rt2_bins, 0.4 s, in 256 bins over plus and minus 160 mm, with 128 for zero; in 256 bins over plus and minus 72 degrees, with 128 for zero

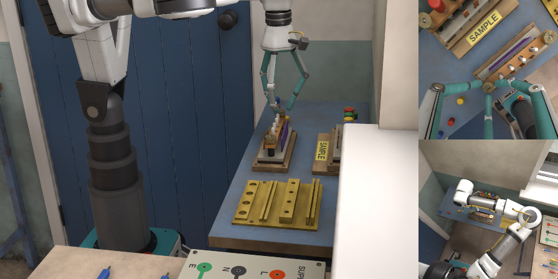R 492 -43 88, 0 0 -100, -94 -33 0, 28, tips 0 -20 200, 17 10 199, -18 10 200. Base. Camera 668 -1287 569, -25 88 -41, 97 25 -7

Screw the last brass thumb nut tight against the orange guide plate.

0 127 128 123 128 128 187 215 128 128 128 128 128 128 128 128 128 128 128 128
